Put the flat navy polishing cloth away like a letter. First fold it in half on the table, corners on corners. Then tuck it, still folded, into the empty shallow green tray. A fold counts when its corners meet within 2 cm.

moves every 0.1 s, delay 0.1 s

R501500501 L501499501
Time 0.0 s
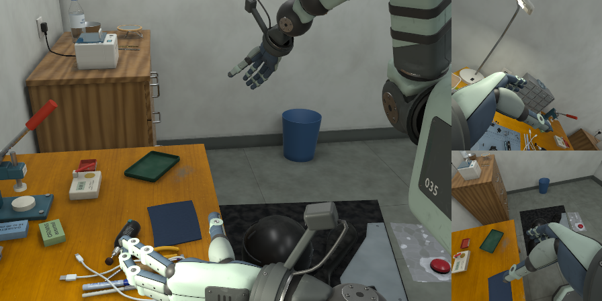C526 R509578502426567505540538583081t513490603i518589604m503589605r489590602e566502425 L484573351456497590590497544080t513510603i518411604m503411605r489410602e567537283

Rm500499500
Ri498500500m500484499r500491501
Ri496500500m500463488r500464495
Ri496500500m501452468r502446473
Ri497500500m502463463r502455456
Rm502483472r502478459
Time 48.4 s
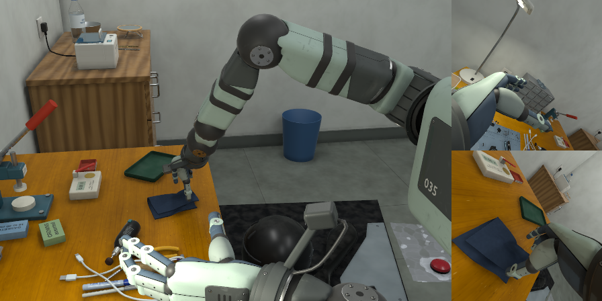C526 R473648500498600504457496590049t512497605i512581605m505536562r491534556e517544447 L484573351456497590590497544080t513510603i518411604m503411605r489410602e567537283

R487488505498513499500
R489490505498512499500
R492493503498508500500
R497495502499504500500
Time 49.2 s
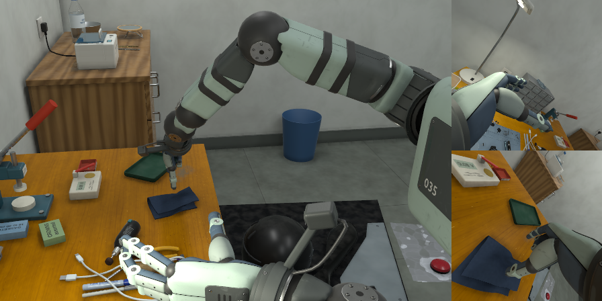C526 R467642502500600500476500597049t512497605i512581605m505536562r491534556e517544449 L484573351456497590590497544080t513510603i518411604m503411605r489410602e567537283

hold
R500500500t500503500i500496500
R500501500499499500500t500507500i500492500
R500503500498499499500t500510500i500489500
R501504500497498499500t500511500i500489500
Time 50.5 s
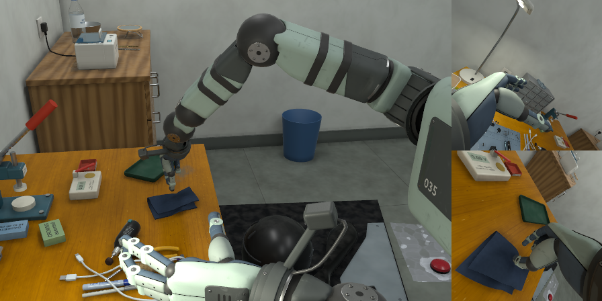C526 R466646501504599490470511595016t513518604i513558605m505537562r491534555e516546454 L484573351456497590590497544080t513510603i518411604m503411605r489410602e567537283

R500504500497498500500t500501500i500500501m500500501r500500501
R500504500497498499500t500507499i500494499m500499500r500499500
R500504499497498499500t499494502i499507502m500500501r500500501
R500504499497498499500
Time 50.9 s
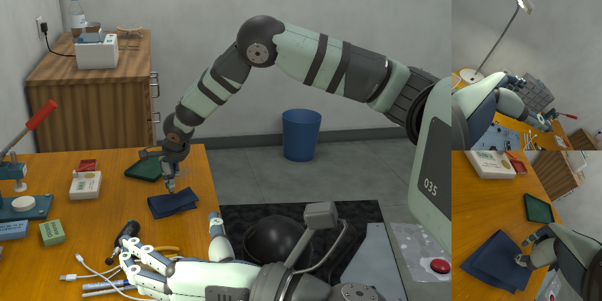C526 R466648501505599485467516593009t513524604i513555605m505536562r491534555e516547456 L484573351456497590590497544080t513510603i518411604m503411605r489410602e568537283

R501504499497498499500t500495501
R501505499
R501505500
R501505500
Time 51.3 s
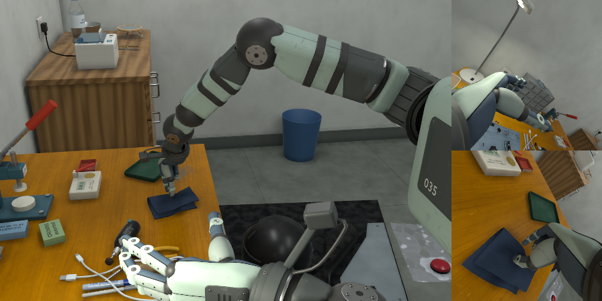C526 R466651500507598482466519592016t513519605i513559606m505537563r491534556e516548458 L484573351456497590590497544080t513510603i518411604m503411605r489410602e567537283

R501505500
R501505500
R501504500
R501503500
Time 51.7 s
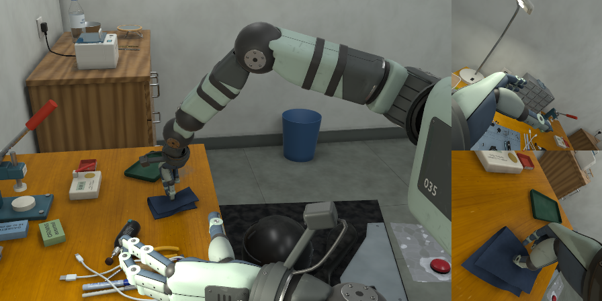C526 R466653500507598482466519592016t513519605i513559606m505537563r491534556e516550459 L484573351456497590590497544080t513510603i518411604m503411605r489410602e567537283

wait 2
Rt500503500i500497500
Rt500506500i500494500
Rt500506500
Rt500506500i500494500
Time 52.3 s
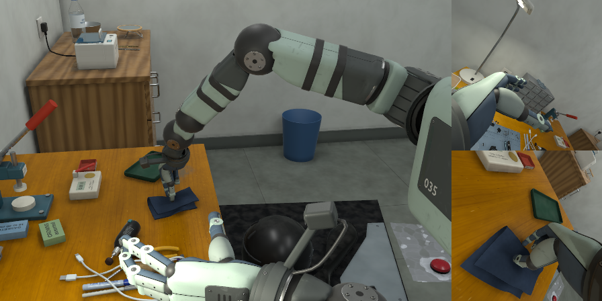C526 R466654500507598482466519592013t513521605i513557606m505537563r491534556e516551459 L484573351456497590590497544080t513510603i518411604m503411605r489410602e567537283

Rt500505500i501494500
Rt500505500i501494500
Rt500505500i501493500
Rt500505500i501494500
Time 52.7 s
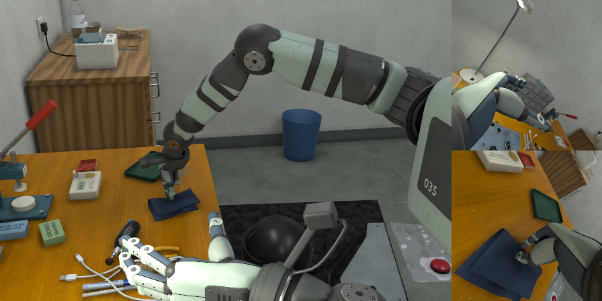C526 R466654500507598482466519592003t513528605i514550606m505537563r491534556e516551459 L484573351456497590590497544080t513510603i518411604m503411605r489410602e567537283

Rt500505500i501493499
Rt500506500i501493498
Rt500506500i501493498
R501495499t499507499
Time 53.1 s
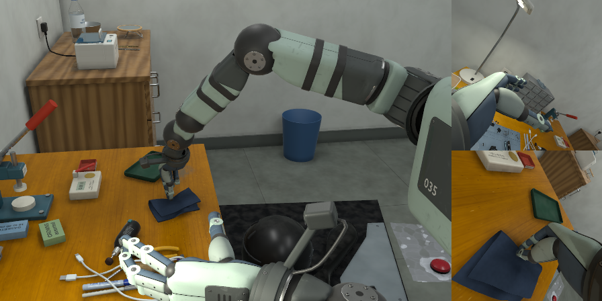C526 R466654500507598482466519592000t513533605i514543605m505537563r491534556e516551459 L484573351456497590590497544080t513510603i518411604m503411605r489410602e567537283

R502490499501500501500t500507499i500499500
R502484498503500501500t500508497i500494498m500500498r500500498
R502481496503500501500t501508497m500500497
R502483496502500501500t501509497i501493497r500500497
